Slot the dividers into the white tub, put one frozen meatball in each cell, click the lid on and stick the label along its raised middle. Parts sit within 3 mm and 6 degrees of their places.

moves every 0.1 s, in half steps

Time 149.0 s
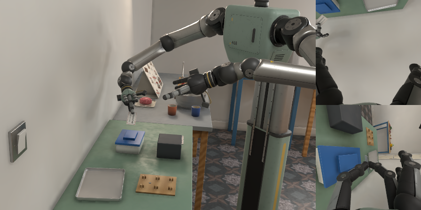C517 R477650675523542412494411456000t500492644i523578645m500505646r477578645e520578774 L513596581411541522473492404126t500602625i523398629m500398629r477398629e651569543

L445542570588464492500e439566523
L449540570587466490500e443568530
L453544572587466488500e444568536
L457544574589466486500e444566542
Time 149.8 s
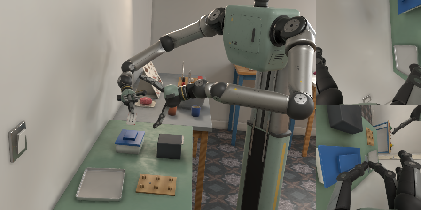C517 R477650675523542412494411456000t500492644i523578645m500505646r477578645e520578774 L492616613408533521529593479126t500602625i523398629m500398629r477398629e628597560

L480540551575462481500e464542548
L484538545569462481500e468534545
L488538540565462481500e470530543
L492538536563462481500e472526541
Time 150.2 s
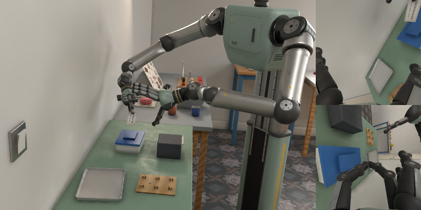C517 R477650676523542412494411456000t500492644i523578645m500505646r477578645e520578774 L488625623409539514541583537126t500602625i523398629m500398629r477398629e622605570

L497536528557462482500e476522537
L501536526555462482500e478520535
L503534522551462482500e479516533
L503530520547462484500e479514531
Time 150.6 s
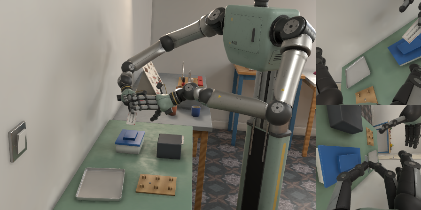C517 R477650676523542412494411456000t500492644i523578645m500505646r477578645e520578774 L488633628413548505534554577126t500602625i523398629m500398629r477398629e618609577

L505530518543462486500e481512529
L509528516541464486500e483512527
L511526516537466488500e483510525
L511524515532468489500e485508523
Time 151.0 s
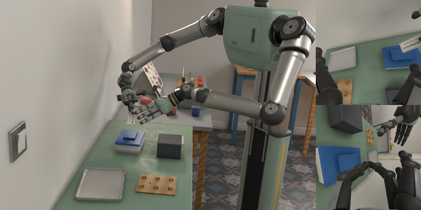C517 R477650676523542412494411456000t500492644i523578645m500505646r477578645e520578774 L489640632418557498515525596126t500602625i523398629m500398629r477398629e614612583

L511522515530470489500e485508523
L511518513526472491500e487506521
L509516512524472493500e487506521
L509514512520476493500e487504519
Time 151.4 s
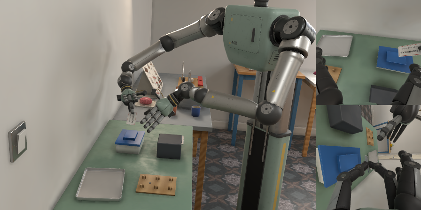C517 R477650676523542412494411456000t500492644i523578645m500505646r477578645e520578774 L491645634423563494495505600126t500602625i523398629m500398629r477398629e612613587

L510512510518480495500e489504518
L510508508516482495500e491504514
L510508506512484497500e493504514
L508504506508488498500e493502512
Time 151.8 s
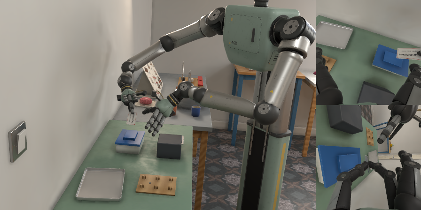C517 R477650675523542412494411456000t500492644i523578645m500505646r477578645e520578774 L493647636426567491483494598126t500602625i523398629m500398629r477398629e611614590

L508504504506492498500e496502508
L506502502504494498500e496502506
hold
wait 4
L504496498
